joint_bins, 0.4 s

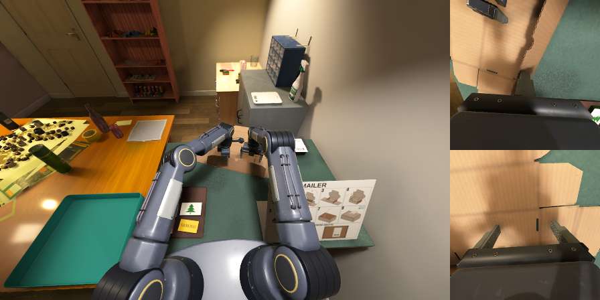R joints -2 74 -20 50 -1 55 18, 645 -238 15, 1 0 -100, -36 -93 0, 110. L joints -17 87 23 33 -43 74 -58, 622 -71 66, 0 0 -100, -100 10 0, 0. Torso joints 519. Base. Head -6 48. Camera 51 -9 781, 67 -7 -74, -10 -99 0

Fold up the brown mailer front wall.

128 128 128 128 128 128 128 255 141 94 135 201 116 106 133 1 128 128 128 128 128 128
